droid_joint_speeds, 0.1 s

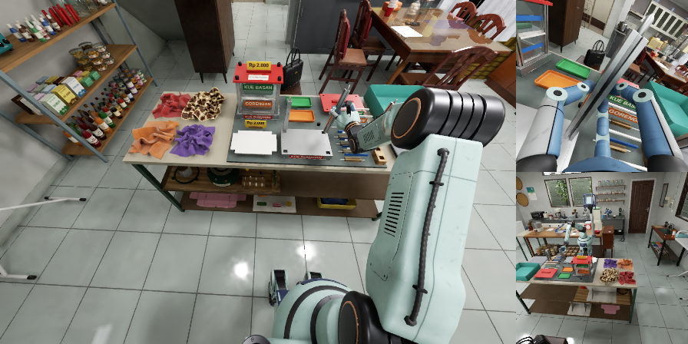R joints 16 45 93 -26 -51 114, 743 -129 1001, 99 8 -15, 6 -99 -14, 20, tips 0 -21 148, 12 10 146, -13 10 146. Torso joints 270. Base. Camera 43 213 1507, 55 3 -84, 5 -100 0

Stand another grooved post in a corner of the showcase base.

[-0.02, 0.18, -0.18, 0.06, -0.08, -0.04, 0.96, 0.000, 0.000, 0.000, 0.000, 0.000, 0.000, 0.000, 0.000, 0.000, 0.000, 0.000, 0.000, 0.00]
